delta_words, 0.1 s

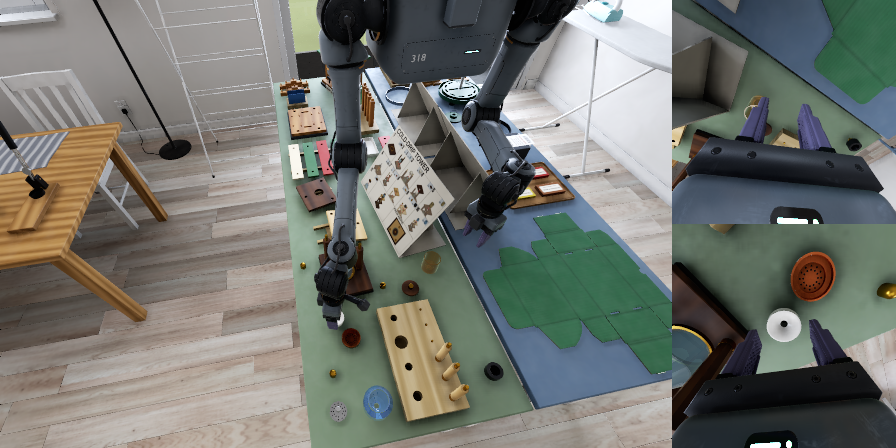R -33 913 379, 0 100 0, -18 0 -98, 68. L 398 781 563, 0 100 0, 55 0 -83, 42. Base. Camera 974, -3 78 62, 100 3 0

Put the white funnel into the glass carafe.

R down 19 tipaway 0 B500500500
